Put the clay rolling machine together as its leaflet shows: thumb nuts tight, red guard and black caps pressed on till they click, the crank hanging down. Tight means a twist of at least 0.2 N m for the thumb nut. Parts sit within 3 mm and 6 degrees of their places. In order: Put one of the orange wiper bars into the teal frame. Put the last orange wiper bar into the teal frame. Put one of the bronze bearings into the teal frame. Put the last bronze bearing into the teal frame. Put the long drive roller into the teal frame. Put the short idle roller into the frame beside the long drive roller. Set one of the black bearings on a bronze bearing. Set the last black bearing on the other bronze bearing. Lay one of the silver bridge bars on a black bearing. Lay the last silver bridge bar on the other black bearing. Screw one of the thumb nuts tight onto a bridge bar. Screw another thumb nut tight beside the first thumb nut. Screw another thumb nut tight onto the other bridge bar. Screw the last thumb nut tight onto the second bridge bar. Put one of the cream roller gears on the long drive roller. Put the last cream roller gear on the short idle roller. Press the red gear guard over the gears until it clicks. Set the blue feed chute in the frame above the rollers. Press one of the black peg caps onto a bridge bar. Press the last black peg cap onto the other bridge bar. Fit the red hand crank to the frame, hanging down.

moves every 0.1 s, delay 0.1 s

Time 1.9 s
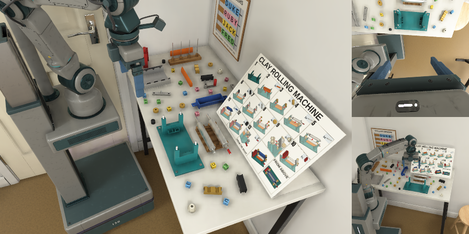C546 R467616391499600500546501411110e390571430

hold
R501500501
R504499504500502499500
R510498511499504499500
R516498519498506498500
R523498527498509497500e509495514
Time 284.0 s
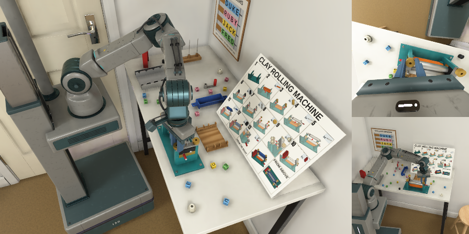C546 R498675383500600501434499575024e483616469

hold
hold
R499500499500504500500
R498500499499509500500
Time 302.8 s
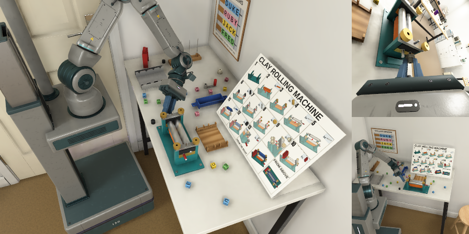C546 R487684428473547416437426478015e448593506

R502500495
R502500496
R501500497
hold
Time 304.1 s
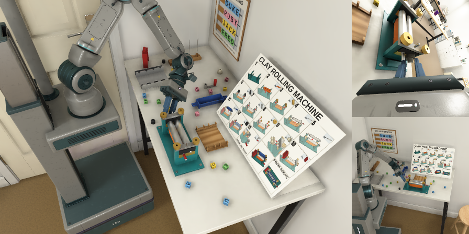C546 R488683427473547416437426478022e449593505

R504494511
R503496507
hold
hold
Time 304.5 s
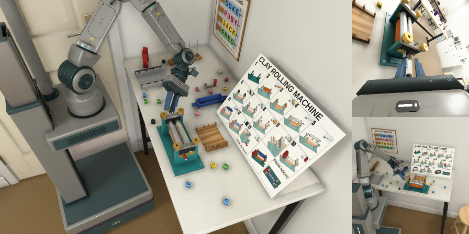C546 R490681431474547416437426478022e447592506

hold
R507502510505502497508
R515503522512504494500
R524504534518507491500
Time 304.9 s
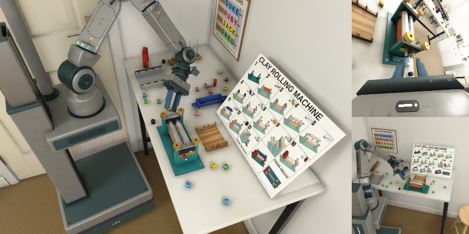C546 R492681434473552419434429476030e447592505

R531505543523510488500
R535505549526512488500
R535505551527512488500
R536504552527513489500
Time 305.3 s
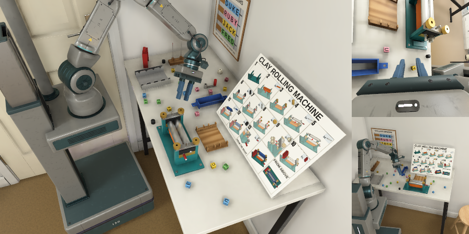C546 R505683453474580446420451466030e448587497

R536503553527513490500
R537503553528514491500
R537502553528514491500
R537501553528515493500
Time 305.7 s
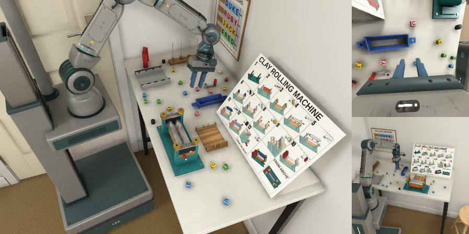C546 R520685475480597486408476469030e453588490

R537500554528515494500
R538500553529515495500
R538499553529514495500
R537498552529514497500
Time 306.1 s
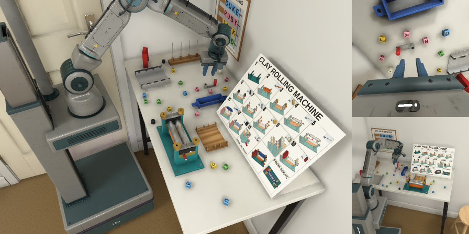C546 R536685498489595529402494484030e461592484

R536498551529514498500
R531503542527512498500
R524509532523510499500
R514514518514506499500
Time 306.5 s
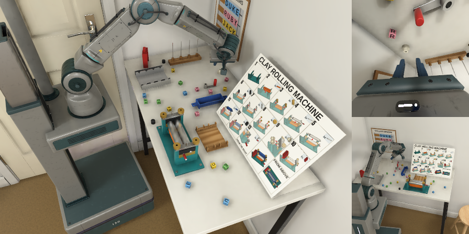C546 R550685518500577564400499501030e470600479

R505515506
R500509501
hold
hold
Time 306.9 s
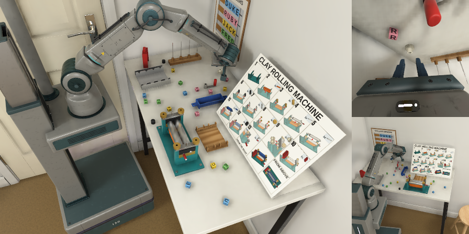C546 R552690521503571570400500504030e474604477

hold
R499509499
R499516499
R500517499
R500513500
